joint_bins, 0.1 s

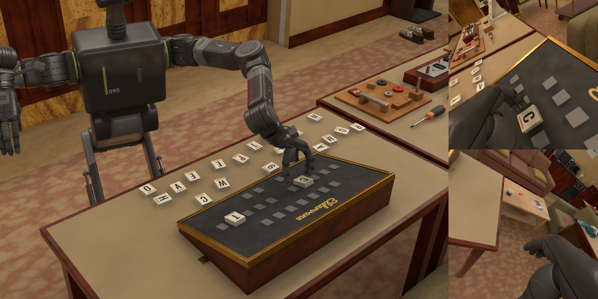R joints 125 89 -82 132 -95 93 -130, 367 -360 216, -1 0 -100, 99 -15 -1, 96, tips 15 -12 123, 21 106 124, 4 106 125, -13 107 122, -28 104 102. L joints 111 27 -115 54 77 -95 135, 660 363 102, 25 2 -97, 28 -96 6, 66, tips 15 -6 125, 24 -87 126, 6 -87 126, -10 -40 62, -22 -40 57. Torso joints 207. Base. Camera 1721 -274 996, -78 30 -55, 36 93 0

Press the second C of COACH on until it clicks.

128 128 128 128 128 128 128 255 128 128 128 128 128 128 128 128 128 128 128 128 128 128 128 126 127 130 127 128 131 129 177 128 128 128 128 128 128 128 128 128 128 128 129 128 128 128 128 128 128 128
